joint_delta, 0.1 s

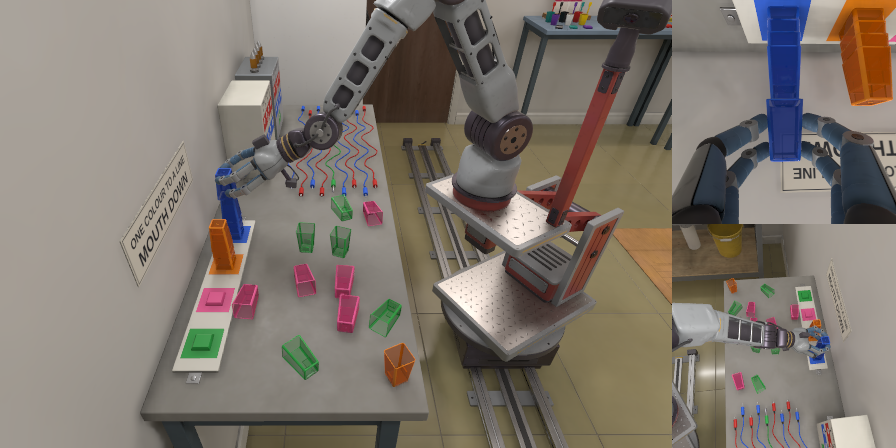R joints 9 26 119 -146 30 68, 953 -177 169, 78 -41 -47, 46 89 -1, 33, tips 19 -23 147, 18 26 147, -18 23 147, -18 -22 147. Torso joints 382. Base. Camera 1152 667 680, -39 -69 -61, -87 50 0

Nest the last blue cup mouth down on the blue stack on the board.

R499528507472529534485t500507498i500492498m500490497r500507498 B500500500
